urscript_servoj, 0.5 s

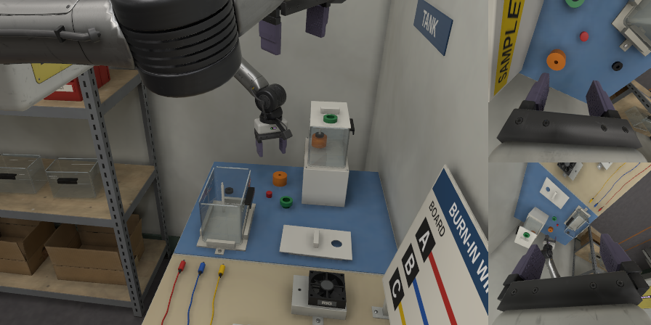R joints 91 18 -74 95 95 -97 121, 502 6 594, -1 15 -99, -68 -72 -11, 94. L joints 40 60 -77 83 -113 56 -42, 437 441 139, 2 -2 -100, -93 -36 -2, 64. Torso joints 581. Camera 514 -682 750, -13 85 -51, 99 14 -2
servoj([1.5909, 0.3094, -1.2988, 1.6563, 1.6549, -1.6976, 2.1157]) # right
rq_move(0) # right
servoj([0.6908, 1.0415, -1.3375, 1.4569, -1.9696, 0.9707, -0.7259]) # left
rq_move(81) # left
set_torso([0.581])

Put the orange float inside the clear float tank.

servoj([0.6765, 0.8183, -1.3453, 1.0048, -1.8651, 0.8777, -1.1104]) # left
